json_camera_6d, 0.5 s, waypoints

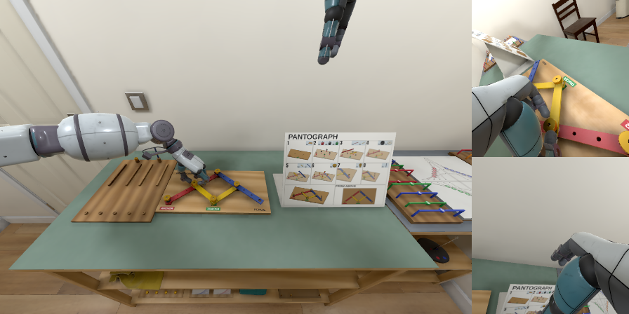R 208 -243 361, 0 78 63, 45 -56 69, 119, tips 21 -14 152, 30 130 154, 6 130 155. L -177 114 687, -2 79 61, -97 -15 17, 15, tips 24 -33 133, 26 -83 135, 8 -54 93. Base. Camera 569, 0 -77 -63
{"right": {"position": [0.208, -0.243, 0.361], "rotation": [-0.892, -0.284, 0.351, 0.451, -0.564, 0.691], "gripper": 0.119, "thumb": [0.021, -0.014, 0.152], "index": [0.030, 0.130, 0.154], "middle": [0.006, 0.130, 0.155]}, "left": {"position": [-0.177, 0.114, 0.687], "rotation": [-0.231, 0.591, -0.773, -0.973, -0.154, 0.173], "gripper": 0.015, "thumb": [0.024, -0.033, 0.133], "index": [0.026, -0.083, 0.135], "middle": [0.008, -0.054, 0.093]}, "base": [0.000, 0.000, 0.000]}

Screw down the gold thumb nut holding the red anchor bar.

{"right": {"position": [0.209, -0.243, 0.361], "rotation": [-0.893, -0.283, 0.349, 0.449, -0.566, 0.691], "gripper": 0.119, "thumb": [0.021, -0.014, 0.152], "index": [0.030, 0.130, 0.154], "middle": [0.006, 0.130, 0.155]}, "left": {"position": [-0.179, 0.116, 0.688], "rotation": [0.322, 0.587, -0.743, -0.947, 0.204, -0.249], "gripper": 0.015, "thumb": [0.024, -0.033, 0.133], "index": [0.026, -0.083, 0.135], "middle": [0.008, -0.054, 0.093]}, "base": [0.000, 0.000, 0.000]}
